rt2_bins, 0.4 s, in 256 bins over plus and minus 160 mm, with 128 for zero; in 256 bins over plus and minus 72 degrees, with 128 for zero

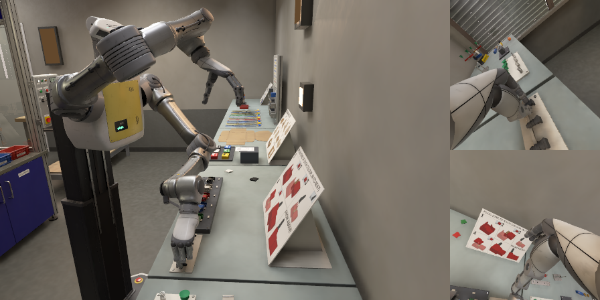R 541 -26 1334, 0 0 -100, 100 0 0, 104, tips 9 -10 133, 25 112 135, 7 113 135, -11 113 131. L 486 -290 873, 0 -4 -100, -22 97 -4, 0, tips 17 -40 134, 17 -62 135, 7 -48 73, -11 -44 64. Base. Camera 878 -979 1475, -31 90 -30, 95 32 -3

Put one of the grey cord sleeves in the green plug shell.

0 128 128 128 128 128 128 0 128 128 128 128 128 128 128 128 128 128 128 128 128 129 143 128 128 128 255 128 128 128 128 128 128 128 128 126 128 128 126 128 128 128
